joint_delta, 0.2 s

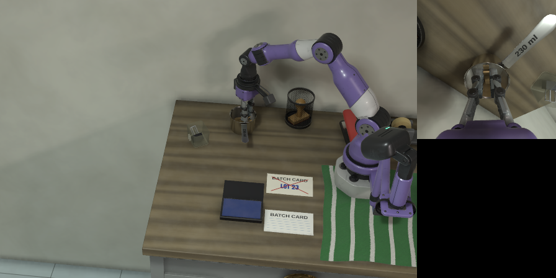R joints 27 36 87 2 59 -167, 330 -175 57, -3 0 -100, 66 75 -2, 9. Camera 295 1417 1358, 7 -75 -66, -99 -11 1

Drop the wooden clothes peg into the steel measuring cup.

R492476550515440495512
